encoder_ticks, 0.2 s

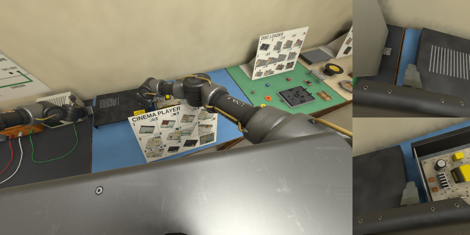R joints 67 -14 -101 49 -48 -42 -43, 631 92 43, 57 4 -82, 7 -100 1, 0. L joints 77 54 -121 87 -17 -25 -62, 606 457 43, 58 5 -82, 8 -100 -1, 0. Torso joints 874. Base. Camera 114 -10 701, 47 -8 -88, -17 -99 0
2808,1890,903,2600,1505,1569,1555,0,2922,2665,669,3034,1850,1759,1348,0,874,0,0,2048

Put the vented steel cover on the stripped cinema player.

2807,1885,903,2594,1510,1573,1552,0,2921,2661,671,3033,1849,1764,1349,0,874,0,0,2048
